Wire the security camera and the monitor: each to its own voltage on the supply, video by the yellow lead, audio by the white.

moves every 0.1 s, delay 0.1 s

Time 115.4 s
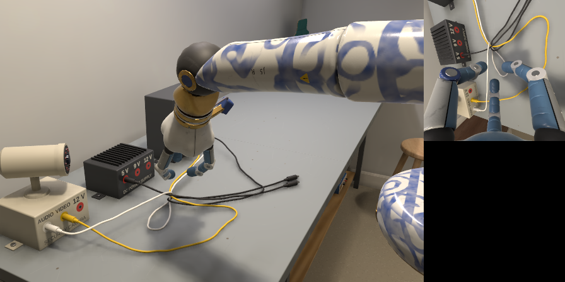C522 R488583425482584552526555420028t500478647i519511647m481511646e564519346

R529502525500529499500
R529503525500529499500
R529503525500529499500
R528504525500529499500
R528505526500528499500
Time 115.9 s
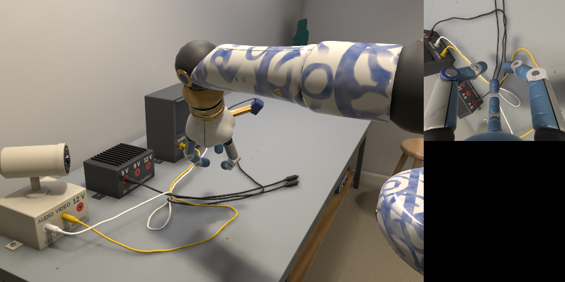C522 R507585440515584552476554419028t500478647i519511647m481511646e557526351

R528506526500528500500
R528507526500528500500
R530509528500528499500
R533511531500527499500
R536515533500523500500
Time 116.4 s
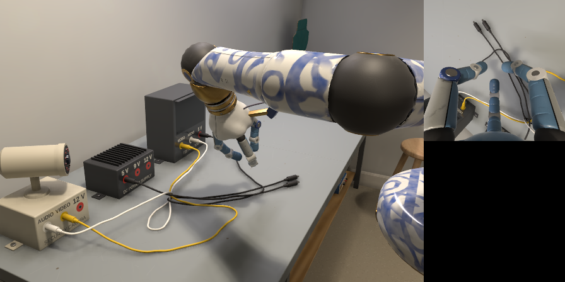C522 R524589455540584537438554443028t500478647i519511647m481511646e547531365

R539520535500518500500
R535523530500510500500
R528524524
R519520514500500500500
R511515508
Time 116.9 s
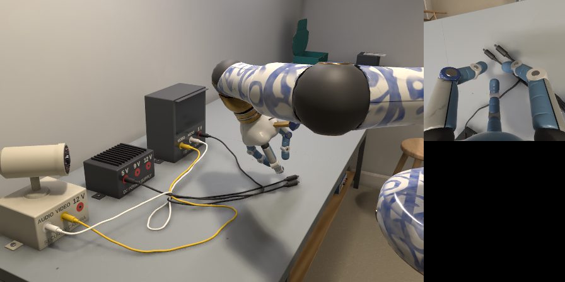C522 R542601470547584526427554459028t500478647i519511647m481511646e541537378

R505509503
R501503501
hold
hold
R503507502t500502500i498499500m501499500e499508502
R505514505t500505500i495497500m504498500
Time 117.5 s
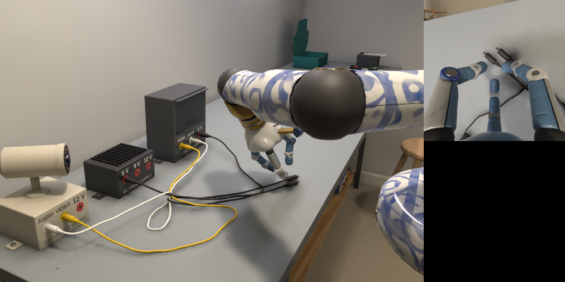C522 R544604472547584527427554458028t500478647i519511647m481511646e540539379

R505514505t500505500
R505511504t500505500i495497500m504498500
R504507502t500505500i495497500m504497500
R502505501t500505500i496497500m504497500
R501503501t500505500i496497500m504497500
